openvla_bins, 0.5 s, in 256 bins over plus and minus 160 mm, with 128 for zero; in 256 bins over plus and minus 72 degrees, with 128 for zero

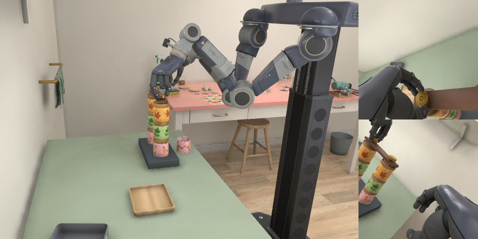R -46 -179 1456, -36 93 2, -67 -24 -70, 40, tips 15 19 124, 24 74 125, 6 74 125, -10 40 66, -22 39 59. L -63 -95 1120, -3 94 33, 75 -19 64, 26, tips 15 -27 124, 24 -67 126, 6 -68 126, -9 -40 65, -21 -39 58. Base. Camera 1344, 3 -95 -32

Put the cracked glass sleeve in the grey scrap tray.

128 128 128 128 128 128 107 128 128 128 128 128 128 128 128 128 128 128 128 128 128 128 128 129 128 129 108 121 23 129 122 126 128 131 127 128 131 126 127 128 125 128 128 126 128 128 128
